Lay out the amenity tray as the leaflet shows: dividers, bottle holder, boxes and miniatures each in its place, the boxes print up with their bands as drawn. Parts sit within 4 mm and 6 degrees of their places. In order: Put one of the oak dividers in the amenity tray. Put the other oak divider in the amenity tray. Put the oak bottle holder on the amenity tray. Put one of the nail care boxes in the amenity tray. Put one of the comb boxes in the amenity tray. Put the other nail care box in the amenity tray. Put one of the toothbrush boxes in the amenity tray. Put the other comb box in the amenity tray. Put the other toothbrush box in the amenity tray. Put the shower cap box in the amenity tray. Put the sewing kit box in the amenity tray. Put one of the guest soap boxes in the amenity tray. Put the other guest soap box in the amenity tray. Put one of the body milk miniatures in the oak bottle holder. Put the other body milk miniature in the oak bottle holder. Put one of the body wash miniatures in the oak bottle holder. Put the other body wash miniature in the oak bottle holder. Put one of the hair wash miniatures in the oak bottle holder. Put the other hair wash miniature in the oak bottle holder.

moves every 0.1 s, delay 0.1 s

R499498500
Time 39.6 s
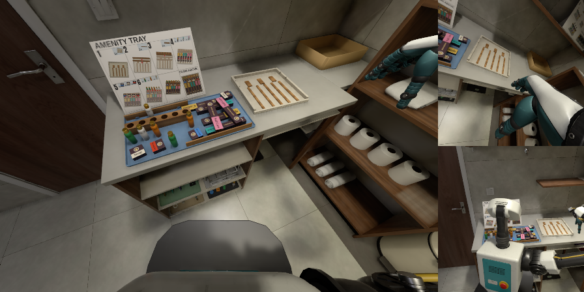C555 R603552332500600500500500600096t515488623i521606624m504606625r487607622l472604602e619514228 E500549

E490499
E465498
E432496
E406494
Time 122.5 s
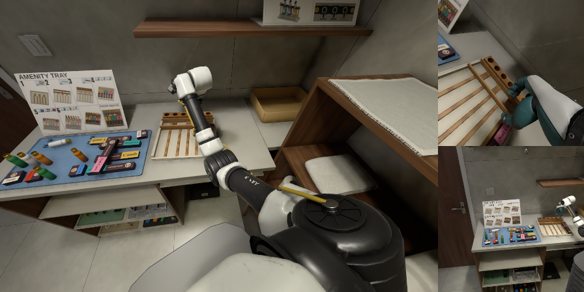C549 R470607399499600497470502595042t515518624i524575625m506576625r490540566l479539560e501598313 E468547

R489520506503519499500
R494522503502511499500
R498513500
hold
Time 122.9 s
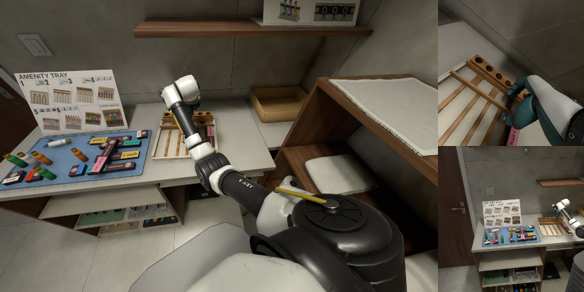C549 R467614401500600500488500599042t515518624i524575625m506576625r490540566l479539560e498599310 E468547

hold
hold
B501502500
B503508500
B506516500
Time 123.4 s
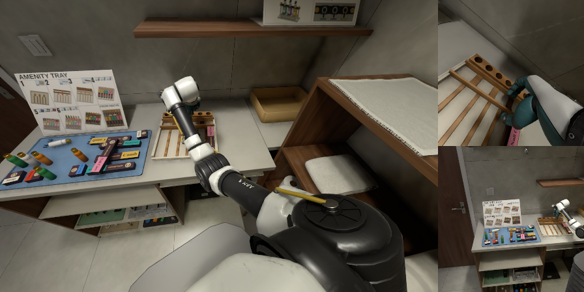C549 R466614401500600500488500599042t515518624i524575625m506576625r490540566l479539560e496599310 E468547

R497498498500500500500 B509524500
B512532501
B515540501
B518546501
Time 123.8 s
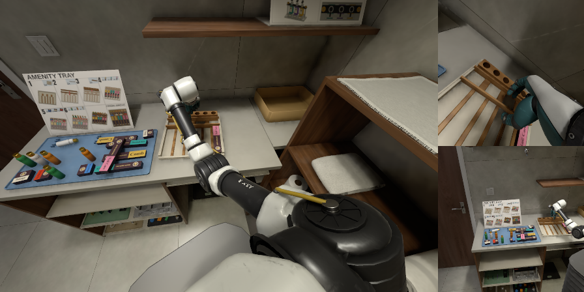C549 R466614401500600500488500599042t515518624i524575625m506576625r490540566l479539560e494599309 E468547

B520552501
B521556501
B522560501
B523562501
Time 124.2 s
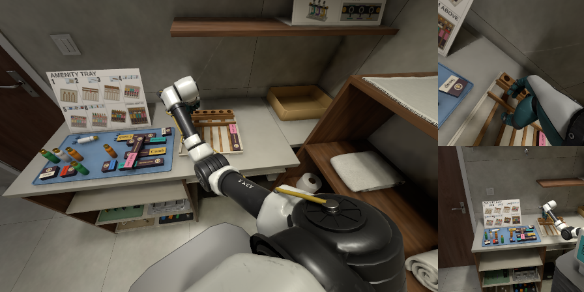C549 R466614401500600500488500599042t515518624i524575625m506576625r490540566l479539560e493599309 E468547

B524564501
B525565501
B524564501
B523561501
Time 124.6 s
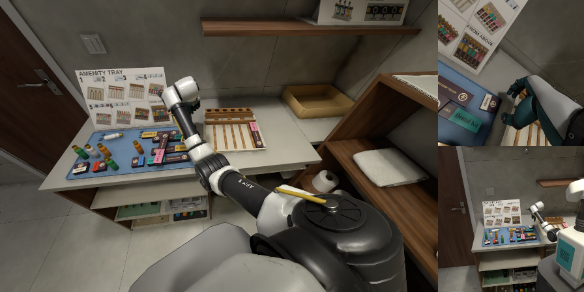C549 R467614401500600500488500599042t515518624i524575625m506576625r490540566l479539560e494599309 E468547

B523559501
B521555501
B519550501
B516544501
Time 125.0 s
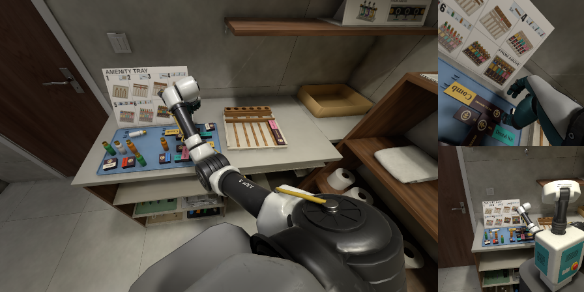C549 R467614401500600500488500599042t515518624i524575625m506576625r490540566l479539560e496599309 E468547

B514538501
B511530501
B508522501
B505514500
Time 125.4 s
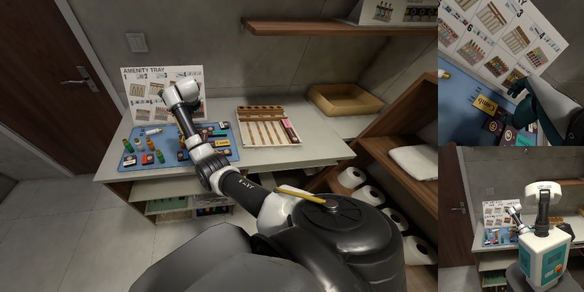C549 R468614401500600500488500599042t515518624i524575625m506576625r490540566l479539560e498599310 E468547

B503506500
hold
hold
hold
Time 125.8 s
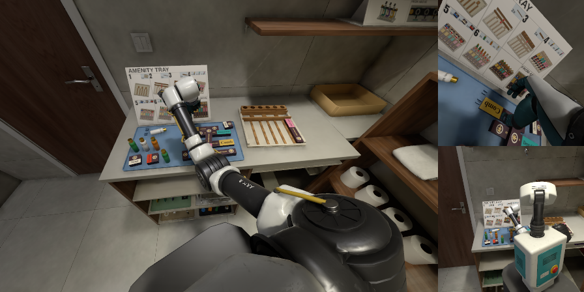C549 R467614401500600500488500599042t515518624i524575625m506576625r490540566l479539560e498599310 E468547

hold
hold
R498498498
hold
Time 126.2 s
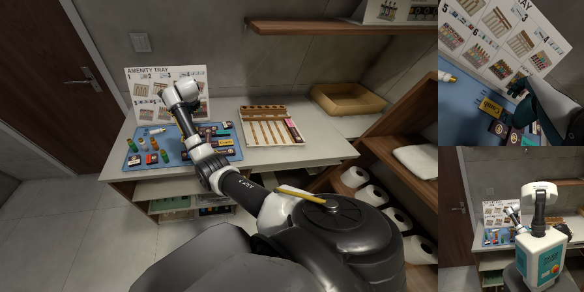C549 R467614401500600500488500599042t515518624i524575625m506576625r490540566l479539560e498599310 E468547

hold
R503499500t500496500i500504500m500504500
R504501500500501500500
R504509500t500496500
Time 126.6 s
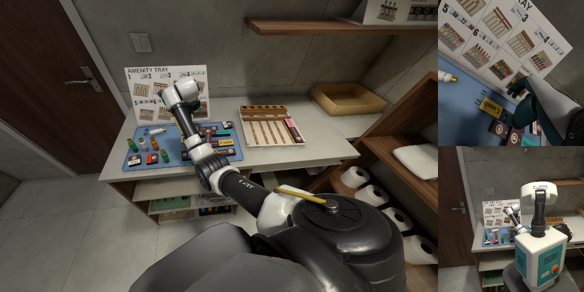C549 R467614401500600500488500599046t515517624i524577625m506578625r490540566l479539560e498599310 E468547

R501518499
R500530499
R500536498
R500531498
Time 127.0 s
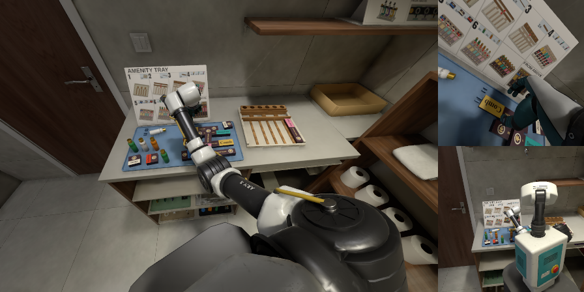C549 R468624401500600500489500599050t515514624i524579625m506580625r490540566l479539560e500603308 E468547

R500518499
R500508499
R500503499
hold
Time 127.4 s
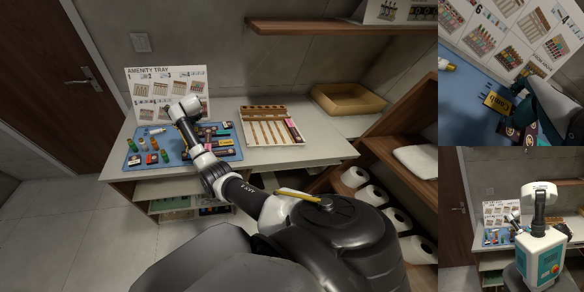C549 R468631401500600500489500599050t515514624i524579625m506580625r490540566l479539560e501605306 E468547

hold
hold
R499499498
R499502498
R499510498
